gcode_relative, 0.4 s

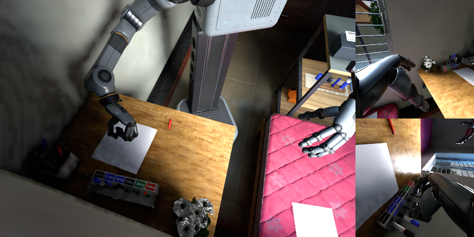R 370 -508 136, 62 -43 -65, 46 88 -14, 10, tips 17 28 108, 26 65 109, 6 44 75, -13 40 67. L 522 46 265, -21 -60 -77, -83 52 -18, 96, tips 17 13 122, 29 -106 123, 6 -107 125, -18 -107 121. Base. Camera 686 -356 754, -50 10 -86, 21 98 -1

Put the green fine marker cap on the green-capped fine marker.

T1 G91 G1 X-58.9 Y-2.5 Z-18.8 A0.8 B13.5 C9.3 S10.0
